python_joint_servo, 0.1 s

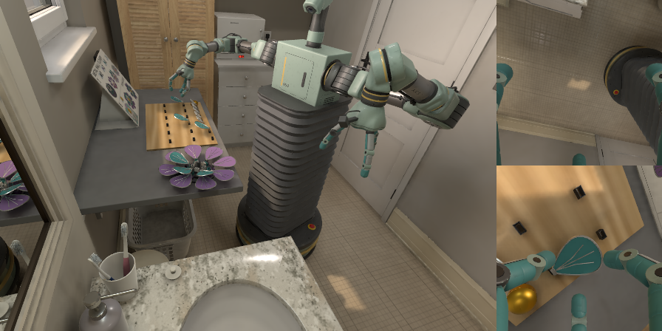R joints 112 102 -115 114 -133 82 -107, 370 -578 99, 38 -14 -91, 12 -97 20, 58, tips 0 -37 146, 32 19 146, -32 18 146. L joints 114 78 -88 104 -141 150 -100, 372 476 276, 0 0 -100, 40 -91 0, 142, tips 0 82 147, 71 -41 147, -71 -41 147. Torso joints 348. Base. Camera 1003 750 645, -55 -60 -58, -78 62 9
right.servo_j([1.962, 1.776, -2.004, 1.992, -2.317, 1.435, -1.863])
right.gripper.move(0.058)
right.move_thumb(0.000, -0.037, 0.146)
right.move_index(0.032, 0.019, 0.146)
right.move_middle(-0.032, 0.018, 0.146)
left.servo_j([1.998, 1.367, -1.537, 1.810, -2.455, 2.627, -1.754])
left.gripper.move(0.142)
left.move_thumb(0.000, 0.082, 0.147)
left.move_index(0.071, -0.041, 0.147)
left.move_middle(-0.071, -0.041, 0.147)
torso.move(0.348)
base.move(0.000, 0.000, 0.000)

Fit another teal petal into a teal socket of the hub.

right.servo_j([1.952, 1.770, -2.037, 1.967, -2.313, 1.378, -1.844])
left.servo_j([1.999, 1.368, -1.537, 1.811, -2.455, 2.627, -1.755])
